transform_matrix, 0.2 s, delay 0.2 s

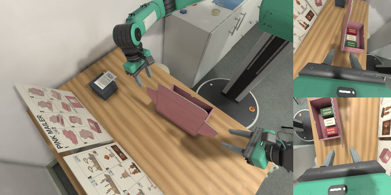R 692 -334 250, -4 26 -96, 100 7 -2, 51. L 668 54 215, 4 -71 -70, -100 -7 2, 50. Base. Camera 948 -46 770, -33 -37 -87, -68 73 -6
right matrix: -0.065 0.997 -0.040 0.692 0.963 0.073 0.260 -0.334 0.263 -0.022 -0.965 0.250; gripper: 0.051
left matrix: 0.060 -0.998 0.036 0.668 -0.699 -0.068 -0.712 0.054 0.712 0.018 -0.702 0.215; gripper: 0.050
base: 0.000 0.000 0.000

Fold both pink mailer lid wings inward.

right matrix: -0.065 0.997 -0.040 0.691 0.963 0.073 0.261 -0.331 0.263 -0.021 -0.965 0.238
left matrix: 0.081 -0.996 0.040 0.667 -0.703 -0.085 -0.707 0.045 0.707 0.029 -0.707 0.205
